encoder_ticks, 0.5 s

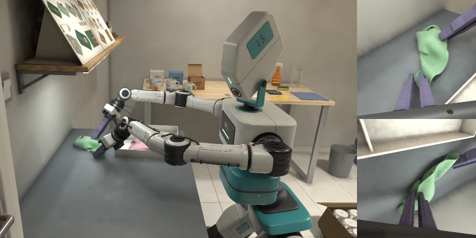R joints 85 49 -78 57 106 -60 -158, 701 -336 37, 53 42 -74, 17 80 57, 8. L joints 88 -10 -90 50 64 -49 34, 668 -190 18, 58 -41 -70, -58 -82 0, 12. Torso joints 194. Base. Camera 451 1063 632, -10 -94 -33, -99 9 5
3016,2608,1162,2700,3259,1368,252,8,3046,1929,1025,2613,2781,1491,2436,12,194,0,0,2048

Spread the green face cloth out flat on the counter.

3016,2607,1162,2697,3260,1367,250,5,3045,1925,1025,2608,2782,1493,2433,5,194,0,0,2048
